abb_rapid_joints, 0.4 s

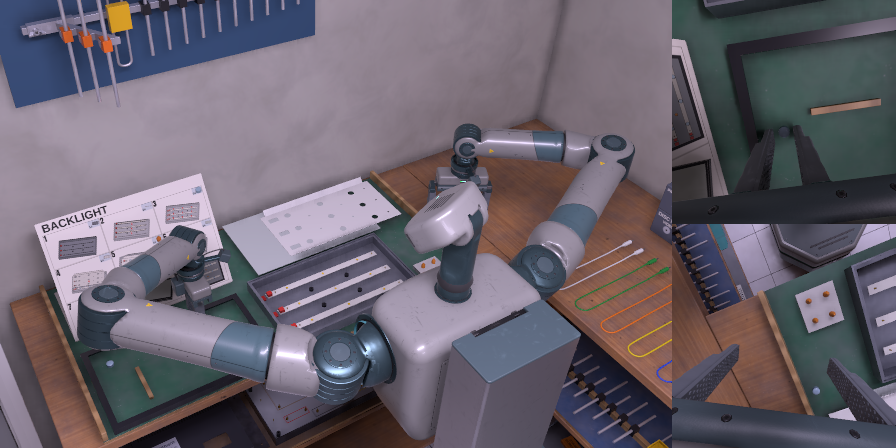R joints 114 69 -112 120 -82 87 -101, 489 -394 128, 0 0 -100, 49 87 0, 128. L joints 104 53 -116 108 -87 74 -37, 573 331 38, 0 0 -100, -100 0 0, 28. Torso joints 644. Base. Camera -651 701 1393, 65 -41 -64, -51 -86 2
T_ROB_R: MoveAbsJ [114.1,68.9,-111.6,120.1,-82.2,86.6,-101.2], vmax, fine, tool0;
T_ROB_R: g_MoveTo 128.0;
T_ROB_L: MoveAbsJ [103.7,53.4,-115.7,107.9,-86.9,73.6,-37.4], vmax, fine, tool0;
T_ROB_L: g_MoveTo 27.8;
Set_torso [644.2];
Set_base [0.0,0.0,0.0];

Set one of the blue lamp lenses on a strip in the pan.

T_ROB_L: MoveAbsJ [102.4,53.2,-116.0,107.8,-88.0,72.6,-37.2], vmax, fine, tool0;
Set_base [-0.1,-0.1,0.0];
